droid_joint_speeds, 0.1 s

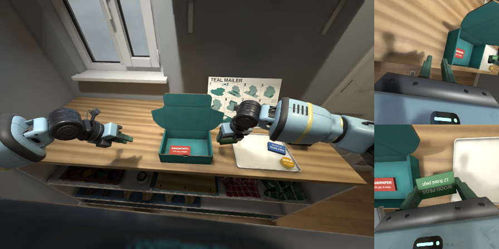R joints 94 37 -96 103 69 -73 57, 502 -151 111, 31 6 -95, 22 -98 1, 83. L joints 64 77 -61 126 76 -55 56, 419 291 153, 44 -36 -82, 3 -91 42, 24. Torso joints 513. Base. Head 5 43. Camera 100 7 564, 73 6 -68, 9 -100 0

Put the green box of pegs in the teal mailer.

[-0.04, -0.81, 0.03, -0.51, -0.03, -0.19, 0.46, 0.29, -0.01, -0.01, -0.01, -0.02, 0.00, 0.01, -0.01, 0.78, 0.004, 0.000, 0.000, 0.00, 0.00, 0.00]
